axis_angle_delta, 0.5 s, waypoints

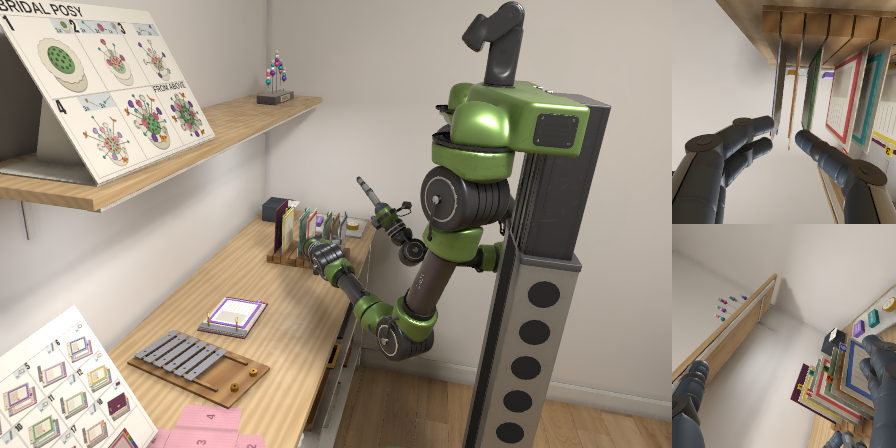R 318 -353 293, 59 -79 17, -35 -43 -83, 126, tips 0 -81 142, 12 79 144, -12 79 143. L 434 -337 141, -9 -98 -18, 100 -9 1, 20, tips 0 19 145, 12 -18 147, -12 -18 147. Base. Camera 155 1094 760, 17 -92 -36, -98 -20 6

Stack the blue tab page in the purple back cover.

right index: 0.0 0.1 0.0; middle: 0.0 0.1 0.0
left position: -2.4 -1.7 0.0; rotation: -1.00 -0.04 0.00 5.3; gripper: 2.0; thumb: 0.0 0.0 0.0; index: 0.0 0.0 0.0; middle: 0.0 0.0 0.0
base: 0.0 0.0 0.0
